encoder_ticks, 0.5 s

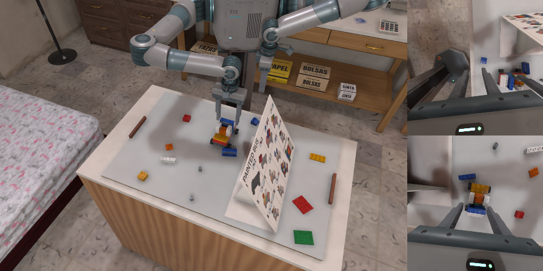R joints 94 29 -95 109 -89 86 102, 560 -94 992, 2 0 -100, -38 -93 0, 73. L joints 122 22 -113 129 -72 65 171, 424 62 1061, 0 0 -100, 96 -28 0, 41. Torso joints 736. Base. Camera 1431 -173 1876, -66 -2 -75, -1 100 -2
3114,2376,970,3289,1034,3029,3210,73,3434,2300,759,3517,1226,2785,3991,41,736,0,0,2048

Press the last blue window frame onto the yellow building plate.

3092,2330,921,3169,891,2960,2996,86,3434,2299,759,3518,1225,2785,3992,41,737,0,0,2048
